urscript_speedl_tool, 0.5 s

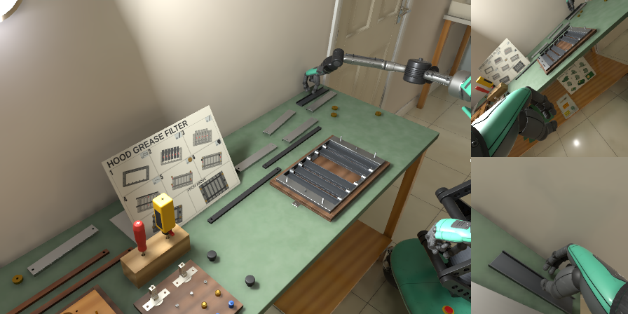R 369 959 1723, 1 100 1, -71 0 70, 16, tips 15 31 125, 24 62 125, 7 62 126, -10 40 66, -21 39 59. L 541 836 674, 0 100 0, 66 0 -75, 8, tips 15 -35 124, 24 -58 125, 6 -59 125, -10 -40 66, -22 -39 59. Base. Camera 991, 1 62 78, 100 -1 0

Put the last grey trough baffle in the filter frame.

speedl(in_tool([0.001, -0.001, 0.022, 0.00, 0.00, 0.02]), a=5) # right
rq_move(214) # right
set_thumb([0.000, 0.000, 0.000]) # right
set_index([0.000, 0.000, 0.000]) # right
set_middle([0.000, 0.000, 0.000]) # right
set_ring([0.000, 0.000, 0.000]) # right
set_little([0.000, 0.000, 0.000]) # right
speedl(in_tool([0.000, 0.000, 0.000, 0.00, 0.00, 0.00]), a=5) # left
rq_move(233) # left
set_thumb([0.000, 0.000, 0.000]) # left
set_index([0.000, 0.000, 0.000]) # left
set_middle([0.000, 0.000, 0.000]) # left
set_ring([0.000, 0.000, 0.000]) # left
set_little([0.000, 0.000, 0.000]) # left
set_base([0.000, 0.000, 0.000])
